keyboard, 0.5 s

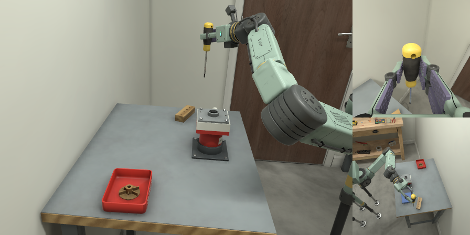R 127 172 1063, -49 24 84, 86 -1 50, 32. Base. Camera 473, 2 43 90, 100 -4 0

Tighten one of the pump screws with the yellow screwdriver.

> x32 B -2 39 0.0
